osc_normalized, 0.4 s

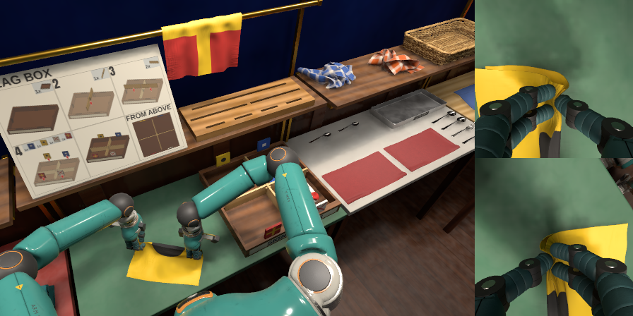R 407 -90 835, 3 -2 -100, -79 61 -4, 0, tips 0 -10 145, 12 4 146, -12 4 147. L 530 70 836, 4 -4 -100, 79 -61 5, 0, tips 0 10 146, 12 -6 147, -12 -7 146. Base. Camera -85 40 1795, 61 -35 -71, -48 -88 2

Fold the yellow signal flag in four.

[0.155, -0.117, -0.147, 0.027, 0.026, 0.001, 1.00, 0.000, 0.000, 0.000, 0.000, 0.000, 0.000, 0.000, 0.000, 0.000, 0.154, -0.114, -0.152, 0.028, 0.029, -0.001, 1.00, 0.000, 0.000, 0.000, 0.000, 0.000, 0.000, 0.000, 0.000, 0.000, 0.000, 0.000, 0.000]
